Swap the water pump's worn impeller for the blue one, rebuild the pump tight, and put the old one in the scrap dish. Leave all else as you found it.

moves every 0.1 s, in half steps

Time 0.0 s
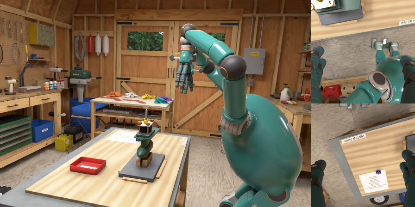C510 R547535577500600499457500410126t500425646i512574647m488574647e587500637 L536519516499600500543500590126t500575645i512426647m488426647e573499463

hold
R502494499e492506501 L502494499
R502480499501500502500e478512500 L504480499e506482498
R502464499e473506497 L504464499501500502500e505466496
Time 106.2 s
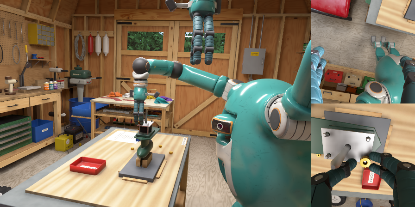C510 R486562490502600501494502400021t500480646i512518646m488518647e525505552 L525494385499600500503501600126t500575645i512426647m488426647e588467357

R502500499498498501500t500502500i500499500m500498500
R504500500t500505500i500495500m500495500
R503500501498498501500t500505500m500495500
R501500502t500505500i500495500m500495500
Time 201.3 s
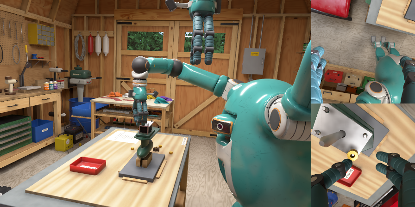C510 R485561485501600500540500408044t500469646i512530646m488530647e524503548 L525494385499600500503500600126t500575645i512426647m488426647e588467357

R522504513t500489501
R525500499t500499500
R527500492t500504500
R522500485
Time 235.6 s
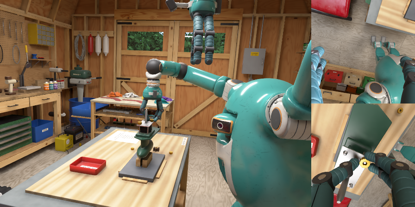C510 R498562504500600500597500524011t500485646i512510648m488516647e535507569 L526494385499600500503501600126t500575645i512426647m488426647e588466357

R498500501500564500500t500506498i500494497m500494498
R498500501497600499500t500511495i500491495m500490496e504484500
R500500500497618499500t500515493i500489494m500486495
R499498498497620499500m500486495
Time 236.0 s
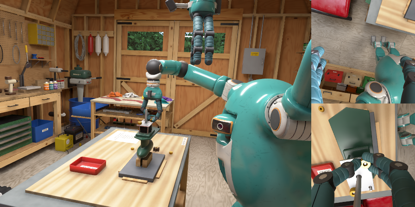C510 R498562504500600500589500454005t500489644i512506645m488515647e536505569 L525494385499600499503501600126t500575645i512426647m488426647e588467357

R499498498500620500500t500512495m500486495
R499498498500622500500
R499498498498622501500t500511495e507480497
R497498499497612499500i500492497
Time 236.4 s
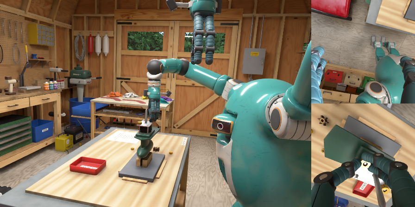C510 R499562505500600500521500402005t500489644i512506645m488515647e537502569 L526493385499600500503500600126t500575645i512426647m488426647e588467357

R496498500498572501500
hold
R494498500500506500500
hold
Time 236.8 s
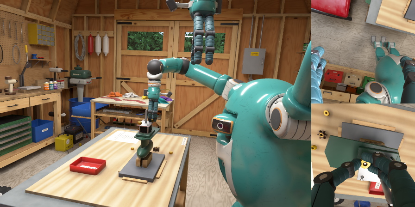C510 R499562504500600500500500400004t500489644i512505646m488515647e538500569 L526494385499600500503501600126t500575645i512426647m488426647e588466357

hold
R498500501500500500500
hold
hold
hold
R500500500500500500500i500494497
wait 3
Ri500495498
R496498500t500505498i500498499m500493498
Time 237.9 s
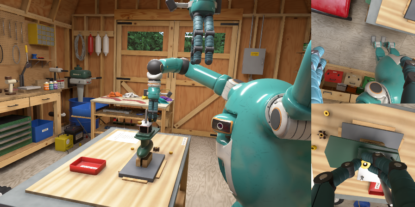C510 R499562504501600500500500400004t500489644i512505645m488515647e538500569 L525494385499600500503500600126t500575645i512426647m488426647e588466357

R494498500t500499500i500501500m500501500
R494498500499502503500t500498500i500501500m500502500
R494496500499500503500t500498500i500502500m500503500
R494490500501488502500t500497500i500504500m500503500
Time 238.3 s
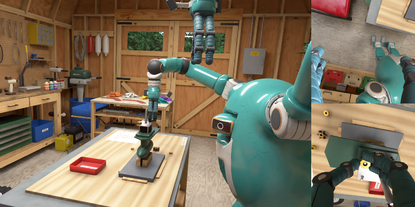C510 R499562504500600500500500400009t500486645i512507646m488518647e538500569 L526494385499600500503501600126t500575645i512426647m488426647e588466357

R493478498501476502500t500497500i500504500m500503500
R493462498501466502500i500504499m500503499
R494454502500462500500m500500499
R488456520500474500500t500499500i500506500m500498500
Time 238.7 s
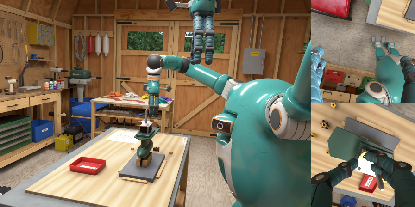C510 R498555505500600500523500403015t500483645i512511645m488520646e538499568 L525494385499600500503500600126t500575645i512426647m488426647e588466357

R478464543500488500500t500499500i500506501
R465492569500486500500t500498500i500505501
R452524587500474500500t500498501
R450548592501458502500
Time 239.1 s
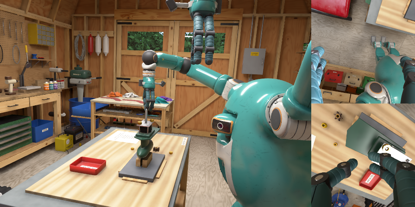C510 R491553518500600500536500407019t500482645i512517646m488518647e541501573 L526494385499600500503500600126t500575645i512426647m488426647e588466357

R452560587501448502500
R456572581503442501500
R461582573503438501500
R466592562501436502500e501538513
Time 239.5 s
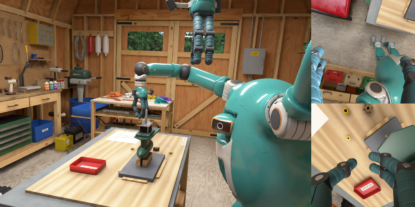C510 R481568535501600500571499430020t500481646i512517646m488518647e543510578 L525494385499600500503500600126t500575645i512426647m488426647e588466357

R470600555501436504500
R476606543501442504500
R481608533501450502500
R487604522501462502500
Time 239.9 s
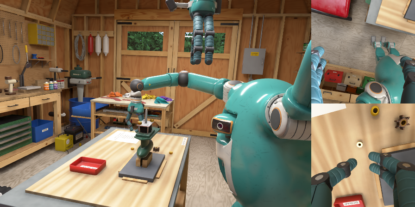C510 R476591545500600500594500465020t500481646i512517646m488518647e541520579 L525494385499600500503500600126t500575645i512426647m488426647e588466357

R492596512501476502500
R496574506
R497550503
R498524501500500500500
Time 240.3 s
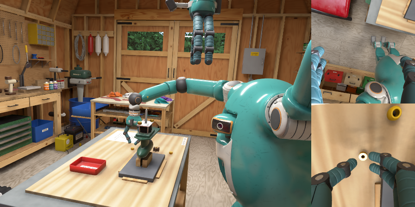C510 R474608547500600500597500476020t500481646i512517646m488518647e540528579 L525494385499600500503500600126t500575645i512426647m488426647e588466357

hold
hold
hold
hold
R497512499500498500500
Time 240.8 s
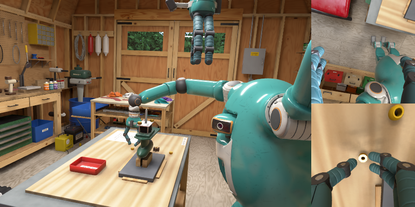C510 R474609547500600500597500476020t500481646i512517646m488518647e539529578 L525494385499600500503500600126t500575645i512426647m488426647e588466357

R495524498
R495530498
R496526500
R499516498
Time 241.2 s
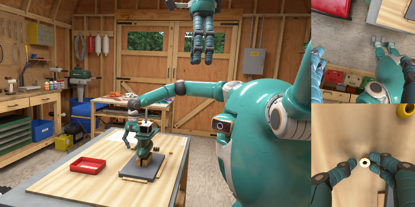C510 R473615547500600500597500477020t500481646i512517646m488518647e538532577 L525494385499600500503501600126t500575645i512426647m488426647e588466357

hold
hold
hold
R498500501503498501500t500505500i500497501m500495500
Rt500506500i500496501
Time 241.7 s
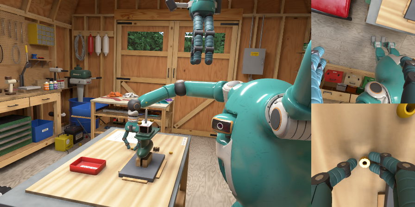C510 R473615547500600500597500477018t500482646i512517647m488517647e538532577 L525494385499600500503501600126t500575645i512426647m488426647e588466357

R498500501500500500500t500506500i500495500m500495500
Rt500506500i500494500m500494500
R500500500t500501500i500494500m500499500
Rt500504498i500497498m500497498
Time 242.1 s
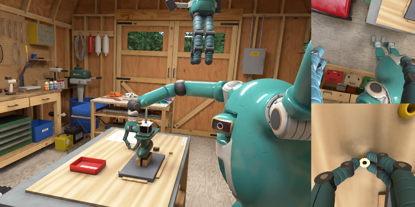C510 R473615547500600500597500477010t500486647i512513648m488513648e538532577 L525494385499600500503500600126t500575645i512426647m488426647e588466357

Rt500508496i500494497m500494497
Rt500512494i500492496m500492496
R500496500m500492497
R502476499
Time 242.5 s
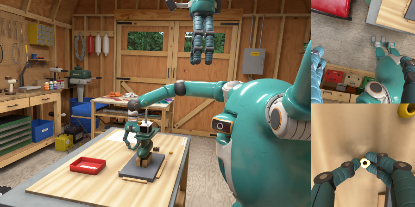C510 R473615547500600500597500477007t500488645i512512647m488513646e538532577 L525494385499600500503501600126t500575645i512426647m488426647e588466357

R501450497t500510496m500492497
R505422490500498500500
R508402482500492500500e508446503
R513386472500486500500
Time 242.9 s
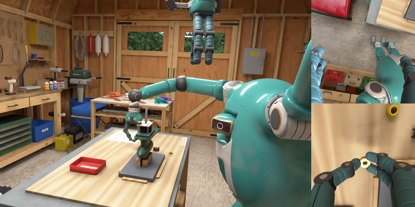C510 R474599545499600500598501480007t500488645i512512647m488513646e540524578 L525494385499600500503500600126t500575645i512426647m488426647e588466357

R517384459501480497500
R520392452501476497500
R520392445500474500500
R524396439500472500500
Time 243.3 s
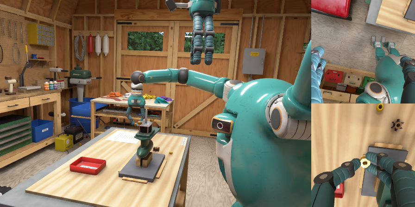C510 R478574535499600501600501497007t500488645i512512647m488513646e540513577 L525494385499600499503501600126t500575645i512426647m488426647e588466357

R528400434501472497500
R530404426499476498500
R529412420500478500500
R531428419500484500500
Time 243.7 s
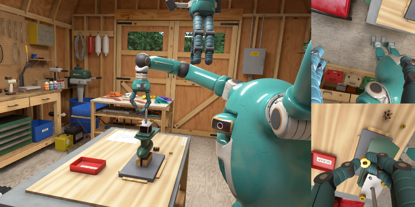C510 R484553519499600501599501515007t500488645i512512647m488513646e538504571 L525494385499600499503501600126t500575645i512426647m488426647e588466357

R531448419499490498500e480466460
R523486442
R512514465500498500500
R506516487
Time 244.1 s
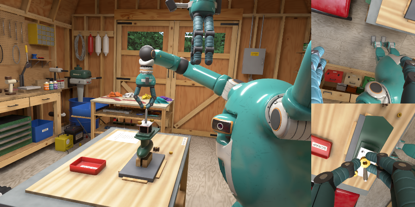C510 R490548506500600501598500520007t500488645i512512647m488513646e535500565 L525494385499600500503500600126t500575645i512426647m488426647e588466357

R501508497
hold
hold
R498506501500476500500
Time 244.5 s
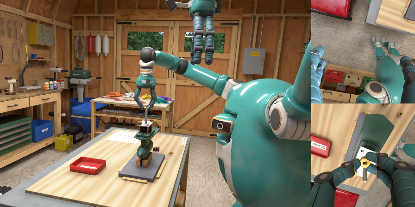C510 R490549506499600501598500520007t500488645i512512647m488513646e535501565 L525494385499600500503500600126t500575645i512426647m488426647e588466357

R498514501500448500500
R499520498500424500500i500491496
R499524498500410500500
R497526499500404500500
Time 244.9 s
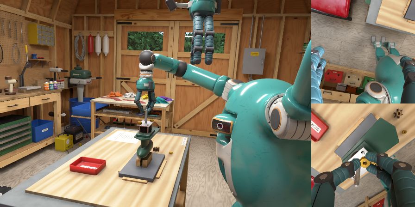C510 R490553506500600500575500566007t500488645i512512646m488513646e534505566 L525494385499600500503500600126t500575645i512426647m488426647e588466357

R497526499500404500500
R499520496500418500500e496512500
R499518498501436502500
R500514500501462502500
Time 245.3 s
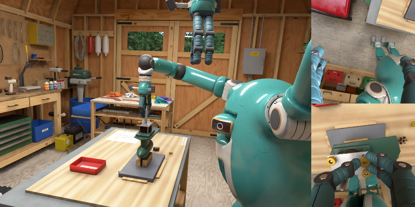C510 R489558505500600500524500597007t500488645i512512646m488513646e532508566 L525494385499600500503501600126t500575645i512426647m488426647e588466357

R501514502500484500500
R500516500
R500516500500502500500
R498510501500514500500
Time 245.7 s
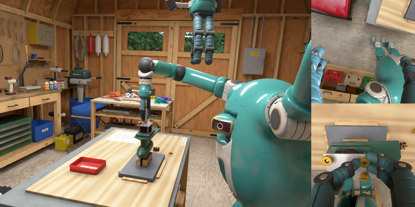C510 R489561505500600500517500599007t500488645i512512646m488512646e532510566 L525494385499600500503500600126t500575645i512426647m488426647e588466357

R498502501500530500500
R498500501500552500500
R496502501499570498500
R496500501499578498500
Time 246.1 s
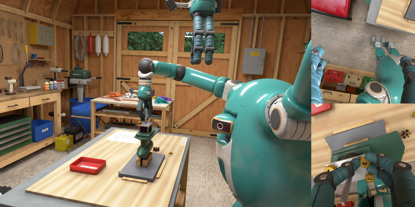C510 R489562505501600500550500586007t500488645i512511646m488512646e532510566 L526494385499600500503500600126t500575645i512426647m488426647e588466357

R498500501500574500500
R498502501500546500500
R498500501500516500500
hold
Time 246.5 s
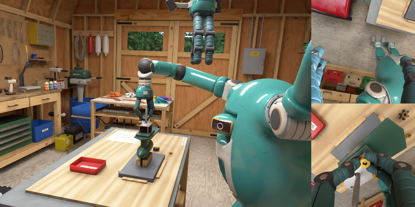C510 R489562505500600500577500563007t500488645i512511646m488513646e532509566 L526494385499600500503500600126t500575645i512426647m488426647e588466357

hold
R498502501500496500500t500508497i500495498m500494498
R498502501500494500500t500503499i500498499m500498499
R499500503t500499500i500501500m500501500
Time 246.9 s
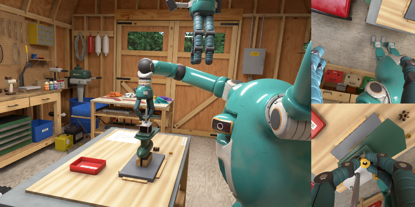C510 R489562505500600500576500565008t500487645i512512646m488513646e532509566 L526494385499600500503500600126t500575645i512426647m488426647e588466357

R501500504t500498500i500502500m500502500
R505500507t500497500i500503500m500503500
R505500507500502500500t500496500i500504500m500504500
R507500506t500487499i500512500m500512500
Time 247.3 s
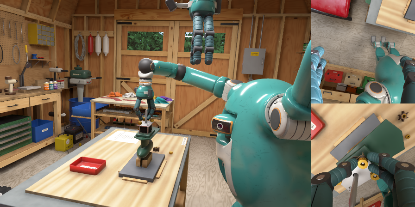C510 R489562506500600500576500565018t500482646i512516646m488517646e533509567 L525494385499600500503500600126t500575645i512426647m488426647e588466357

R508500505500502500500t500482499i500514500m500514500
R506498504i500512500m500511500
R506498504500502500500t500495500
R507498508t500501500
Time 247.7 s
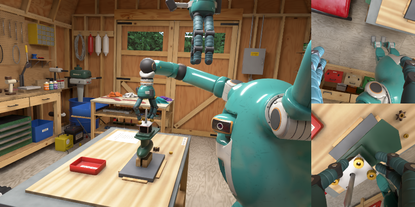C510 R491561508500600500577500564045t500467645i512529646m488530647e534509568 L525494385499600500503500600126t500575645i512426647m488426647e588466357

R509498512
R505500519
R505500524
R510502526t500502500
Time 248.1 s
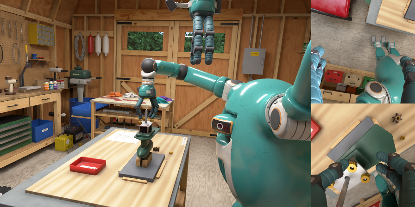C510 R492561512500600500577500564046t500466645i512530646m488530647e537509571 L525494385499600500503500600126t500575645i512426647m488426647e588466357

R518502523
R522500519t500504500e520492518
R525500510t500505500e518490513
R521500494t500505500
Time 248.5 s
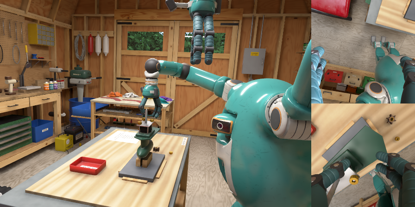C510 R497561515500600500577500563043t500469646i512530646m488530647e541508575 L526493385499600500503500600126t500575645i512426647m488426647e588466357

R513500482t500502500
R505502474t500499500
R497500469
R488500468t500494501
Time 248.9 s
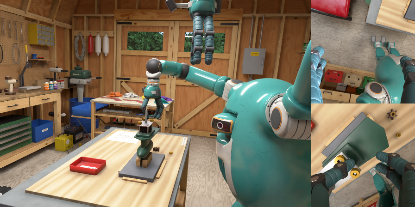C510 R498561511501600500577499563034t500478644i512530646m488530647e539507573 L526494385499600499503501600126t500575645i512426647m488426647e588466357

R480500469t500490502
R473500474t500485503
R468498482t500479504
R469500503t500477504
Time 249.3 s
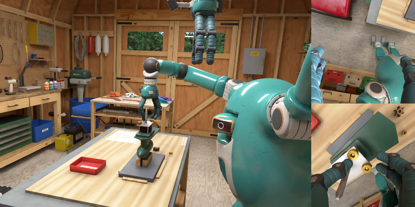C510 R494561506500600500577500564044t500468646i512530646m488530647e535508569 L526494385499600500503500600126t500575645i512426647m488426647e588466357

R480504521t500484502
R492500529t500501500
R500496528t500507499
R510498526t500508499
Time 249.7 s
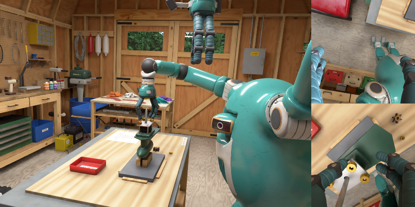C510 R492561512500600500577500564048t500464646i512530646m488530647e537508571 L526493385499600500503500600126t500575645i512426647m488426647e588466357

R517502521t500505499
R522502517t500506499
R524502512
R522500496t500506499
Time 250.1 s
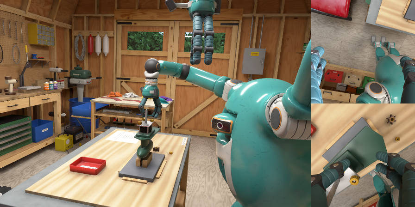C510 R496561515500600500577500563043t500469645i512530646m488530647e541508575 L525494385499600500503501600126t500575645i512426647m488426647e588466357

R514500482t500502500
R504500473t500499500
R499502468t500497501
R488502468t500494502
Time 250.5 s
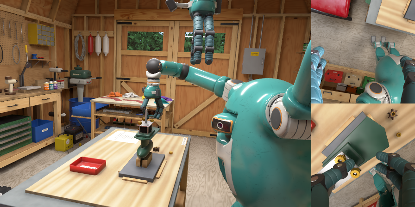C510 R498561511500600500577500563034t500478643i512530646m488530647e539508573 L526494385499600499503501600126t500575645i512426647m488426647e588466357

R478500472t500490502
R474500476t500485503
R468500482t500479504
R464500501t500477504
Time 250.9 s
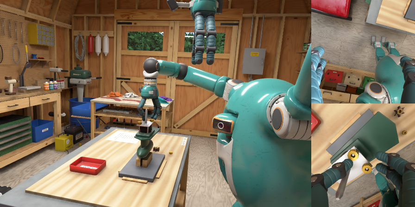C510 R494561506500600500577500564044t500468645i512530646m488530647e535508569 L526494385499600500503500600126t500575645i512426647m488426647e588466357

R473506513t500483502
R488500509t500501500
Rt500507499
R502498499t500509499
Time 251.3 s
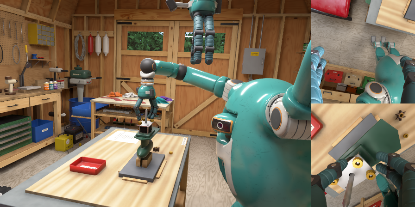C510 R491561507500600500577500564047t500465646i512530646m488530647e534509568 L526493385499600500503501600126t500575645i512426647m488426647e588466357

hold
hold
hold
R504500516
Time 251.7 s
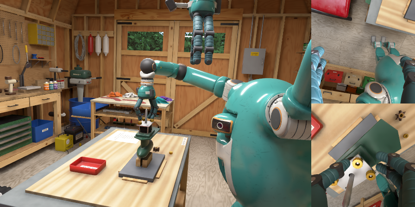C510 R491562508500600500577500564044t500469645i512530646m488530647e535509568 L525494385499600500503501600126t500575645i512426647m488426647e588466357

R508500531
R513500534
R519500527t500502500
R524500519t500503500
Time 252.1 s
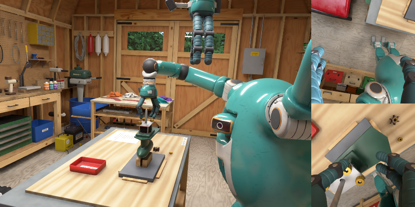C510 R494561514500600500577500563046t500466646i512530646m488530647e539509573 L525494385499600500503500600126t500575645i512426647m488426647e588466357

R525500510t500504500
R519500495
R513502482t500501500e496492495
R504502473t500499500
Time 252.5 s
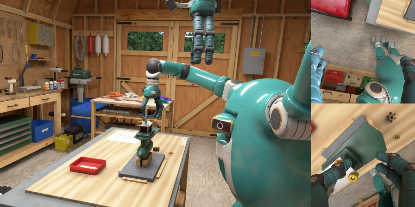C510 R498562513500600500577500563040t500473645i512530646m488530647e540508575 L525494385499600499503501600126t500575645i512426647m488426647e588466357

R499500468
R489500466t500493501
R479500467t500490502
R475500473t500485503
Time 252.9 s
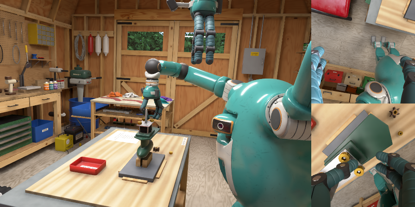C510 R497562508501600501577499564029t500484641i512530646m488530647e537508571 L526493385499600499504501600126t500575645i512426647m488426647e588467357

R469500482t500479504
R468500500t500475505
R476504520t500478503
R489502528t500496501
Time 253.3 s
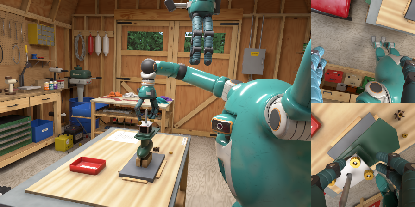C510 R492562509501600500577499564053t500459646i512530646m488530647e535508569 L525494385499600500503501600126t500575645i512426647m488426647e588467357

R499498530t500506499
R510498526t500509499
R517500521t500507499
R520502518
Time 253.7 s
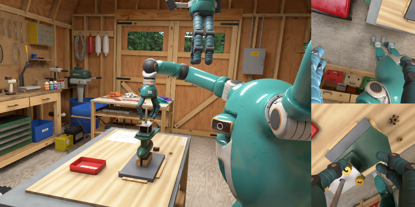C510 R494562514500600500577500563048t500464646i512530646m488530647e539508574 L525494385499600500503500600126t500575645i512426647m488426647e588467357

R523502510t500507499
R522500496
R514500482
R504500473t500499500
